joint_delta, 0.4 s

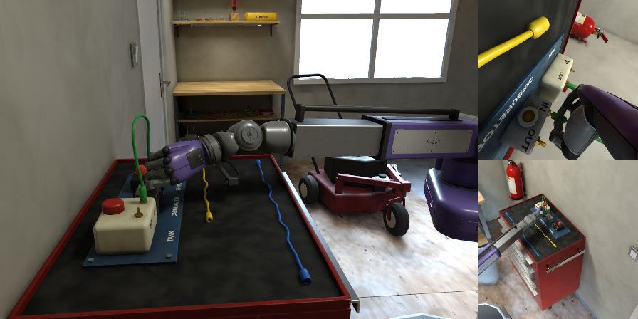R joints -39 96 215 23 -19 -100, 758 575 74, 94 14 -31, -13 99 6, 0, tips 17 37 104, 19 58 103, 7 32 70, -8 28 64, -17 31 57. Torso joints 536. Camera 334 1229 363, 30 -90 -31, -95 -32 -1

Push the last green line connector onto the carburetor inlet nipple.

R499493502509507493501t502518488i504482487m500500501r500500499l500500501
